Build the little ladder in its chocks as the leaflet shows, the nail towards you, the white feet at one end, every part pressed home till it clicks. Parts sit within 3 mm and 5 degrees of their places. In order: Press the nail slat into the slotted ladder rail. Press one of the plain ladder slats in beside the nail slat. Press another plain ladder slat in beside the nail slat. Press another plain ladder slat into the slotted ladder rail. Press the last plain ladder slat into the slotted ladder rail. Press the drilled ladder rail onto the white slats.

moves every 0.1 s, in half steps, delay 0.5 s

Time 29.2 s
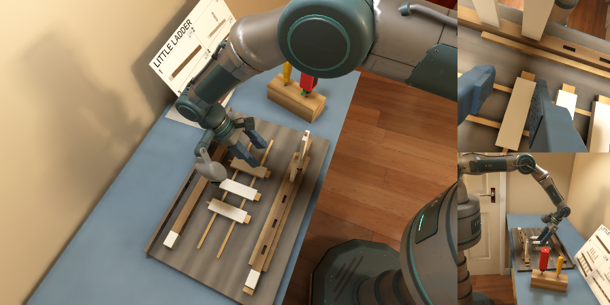C558 R496674344554581477459501409046e524558325

hold
hold
hold
R504498501
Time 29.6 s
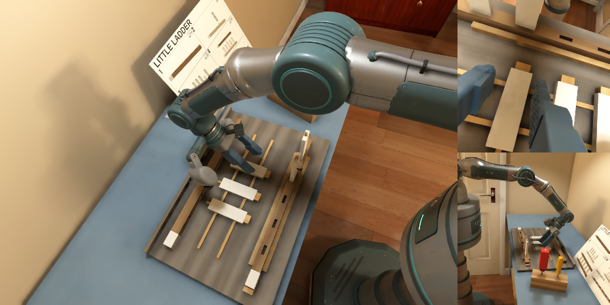C558 R494677343556578474457500410046e523567325

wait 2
R504496499
hold
R504500499
R504512499
R504526499
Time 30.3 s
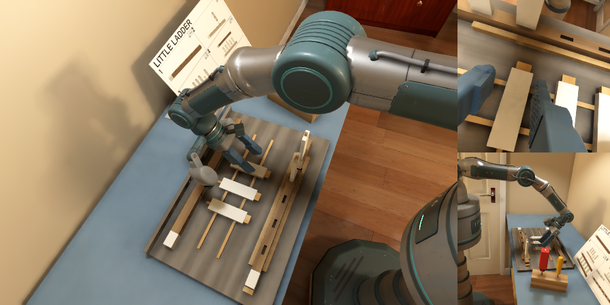C558 R494677344556579474457500410046e523567325

R504534499
R502534499500500500500
R503526497
R504518499500500500496
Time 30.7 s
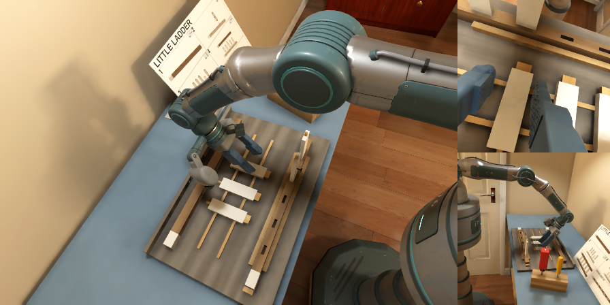C558 R494678344556579474457500410046e523568325

R506508502
R507502504
hold
hold
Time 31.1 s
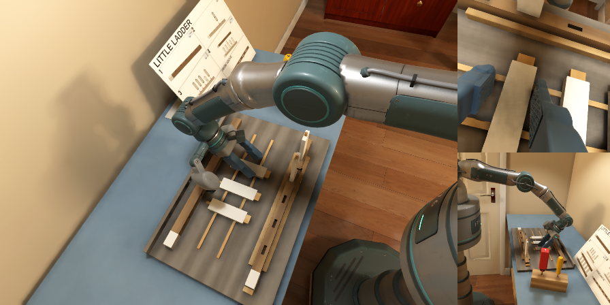C558 R495686344556578474457500410046e524577324

R502496499500500500478
hold
hold
hold
